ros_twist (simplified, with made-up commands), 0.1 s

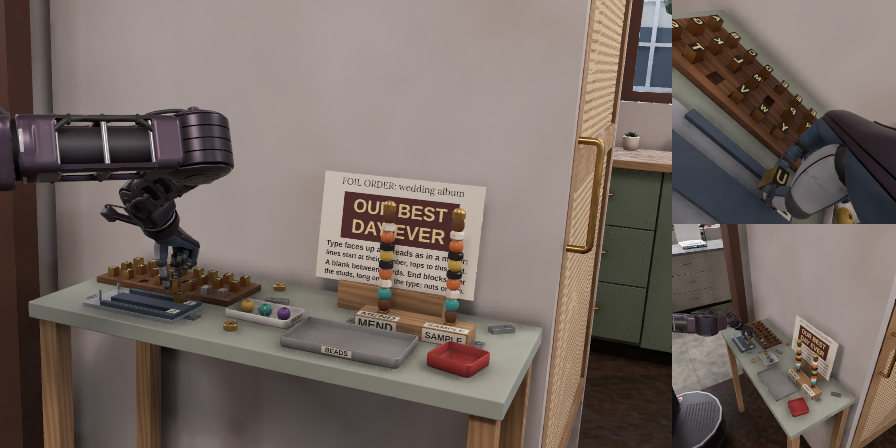R 514 13 52, 0 0 -100, 93 37 0, 6, tips 13 25 104, 13 51 105, 5 38 53, -8 35 47, -18 35 43. Base. Camera -259 -1119 462, 71 67 -21, 70 -72 5

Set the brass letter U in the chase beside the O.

twist: {linear: {x: 0.000, y: -0.003, z: 0.000}, angular: {x: 0.00, y: 0.00, z: 0.00}}
gripper: {position: 0.000}
thumb: {thumb_x: 0.000, thumb_y: 0.000, thumb_z: 0.000}
index: {index_x: 0.000, index_y: 0.000, index_z: 0.000}
middle: {middle_x: 0.000, middle_y: 0.000, middle_z: 0.000}
ring: {ring_x: 0.000, ring_y: 0.000, ring_z: 0.000}
little: {little_x: 0.000, little_y: 0.000, little_z: 0.000}
cmd_vel: {linear: {x: 0.000, y: 0.000}, angular: {z: 0.00}}
